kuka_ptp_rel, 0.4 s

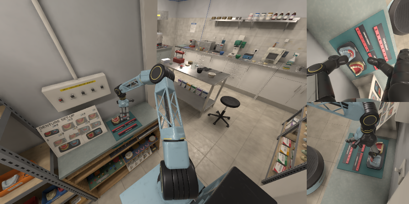R joints 32 56 46 88 134 -57 54, 810 -47 145, 1 -1 -100, -89 45 -1, 51, tips 0 -38 161, 30 120 161, 0 36 164, -30 120 161. Torso joints 632. Camera 9 154 914, 64 -44 -64, -57 -82 0

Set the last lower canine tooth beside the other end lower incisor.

PTP_REL {A1 0.30, A2 -0.15, A3 0.17, A4 0.29, A5 0.21, A6 -0.01, A7 -0.22}
GRIP(54.4)
SET_index({index_x 0.0, index_y 0.3, index_z 0.2})
SET_ring({ring_x 0.0, ring_y 1.4, ring_z -0.5})
